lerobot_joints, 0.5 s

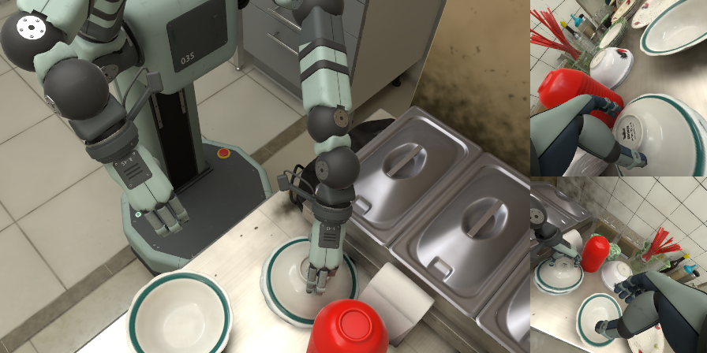R joints 162 -16 -57 109 -63 -28 19, 453 -305 302, -6 23 -97, 98 -19 -11, 50, tips 13 8 105, 18 71 106, 3 71 105, -10 72 102. L joints 113 -17 39 52 16 -29 -36, 604 -140 80, -7 1 -100, -68 74 5, 72, tips 12 3 104, 20 -82 106, 6 -81 105, -8 -34 55. Torso joints 603. Camera 810 -465 884, -41 40 -82, 69 72 1
{"right_j1.pos": 161.7, "right_j2.pos": -16.1, "right_j3.pos": -57.2, "right_j4.pos": 108.7, "right_j5.pos": -63.1, "right_j6.pos": -28.4, "right_j7.pos": 19.3, "right_grip.pos": 62, "right_thumb_x.pos": 12.6, "right_thumb_y.pos": 8.0, "right_thumb_z.pos": 104.8, "right_index_x.pos": 17.6, "right_index_y.pos": 70.6, "right_index_z.pos": 105.5, "right_middle_x.pos": 3.4, "right_middle_y.pos": 70.7, "right_middle_z.pos": 105.3, "right_ring_x.pos": -10.4, "right_ring_y.pos": 71.5, "right_ring_z.pos": 102.2, "left_j1.pos": 113.4, "left_j2.pos": -16.7, "left_j3.pos": 38.9, "left_j4.pos": 52.3, "left_j5.pos": 15.8, "left_j6.pos": -29.0, "left_j7.pos": -35.8, "left_grip.pos": 89, "left_thumb_x.pos": 12.3, "left_thumb_y.pos": 2.7, "left_thumb_z.pos": 104.4, "left_index_x.pos": 20.0, "left_index_y.pos": -81.5, "left_index_z.pos": 105.6, "left_middle_x.pos": 5.5, "left_middle_y.pos": -81.5, "left_middle_z.pos": 105.4, "left_ring_x.pos": -8.5, "left_ring_y.pos": -33.9, "left_ring_z.pos": 55.4, "t1.pos": 603.5}

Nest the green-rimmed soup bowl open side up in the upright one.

{"right_j1.pos": 161.7, "right_j2.pos": -16.1, "right_j3.pos": -57.2, "right_j4.pos": 108.7, "right_j5.pos": -63.1, "right_j6.pos": -28.4, "right_j7.pos": 19.3, "right_grip.pos": 63, "right_thumb_x.pos": 12.8, "right_thumb_y.pos": 7.0, "right_thumb_z.pos": 104.7, "right_index_x.pos": 17.6, "right_index_y.pos": 70.9, "right_index_z.pos": 104.7, "right_middle_x.pos": 3.4, "right_middle_y.pos": 71.4, "right_middle_z.pos": 105.3, "right_ring_x.pos": -10.4, "right_ring_y.pos": 71.5, "right_ring_z.pos": 102.2, "left_j1.pos": 112.0, "left_j2.pos": -16.8, "left_j3.pos": 38.4, "left_j4.pos": 52.4, "left_j5.pos": 15.3, "left_j6.pos": -27.6, "left_j7.pos": -36.0, "left_grip.pos": 88, "left_thumb_x.pos": 12.4, "left_thumb_y.pos": 2.6, "left_thumb_z.pos": 104.5, "left_index_x.pos": 20.0, "left_index_y.pos": -81.6, "left_index_z.pos": 105.6, "left_middle_x.pos": 5.5, "left_middle_y.pos": -81.7, "left_middle_z.pos": 105.4, "left_ring_x.pos": -8.5, "left_ring_y.pos": -33.9, "left_ring_z.pos": 55.5, "t1.pos": 603.5}
